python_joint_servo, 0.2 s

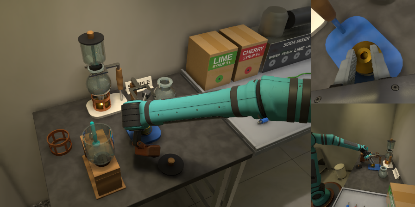R joints -21 9 109 -49 58 -82, 757 120 75, 43 -52 -74, -77 -64 0, 24. Camera 201 623 811, 53 -54 -66, -71 -70 0
arm.servo_j([-0.374, 0.154, 1.905, -0.864, 1.004, -1.429])
arm.gripper.move(0.024)

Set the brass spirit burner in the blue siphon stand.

arm.servo_j([-0.378, 0.157, 1.910, -0.875, 1.005, -1.416])
arm.gripper.move(0.016)
